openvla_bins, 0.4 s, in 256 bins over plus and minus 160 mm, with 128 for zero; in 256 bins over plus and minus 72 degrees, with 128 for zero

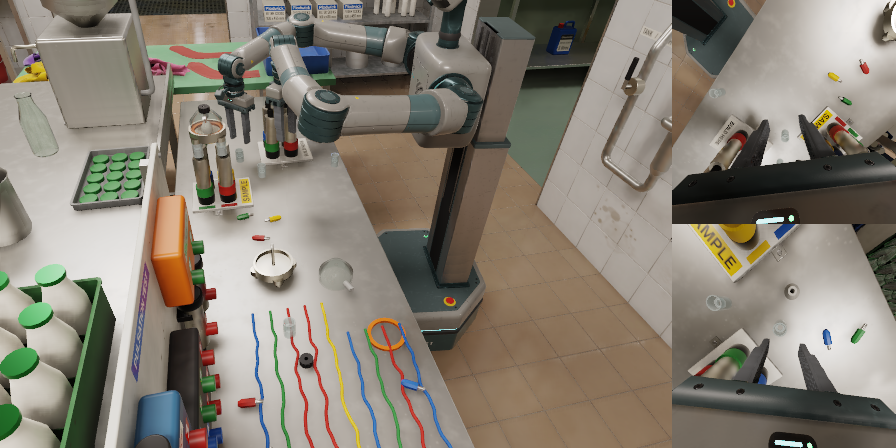R -346 -312 1628, -3 77 64, -85 -35 39, 54. L -154 -283 1405, -4 77 64, -47 55 -69, 54. Base. Camera 888, 4 -77 -64

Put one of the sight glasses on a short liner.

127 137 121 128 128 128 107 135 198 70 128 128 128 108 128 128 128
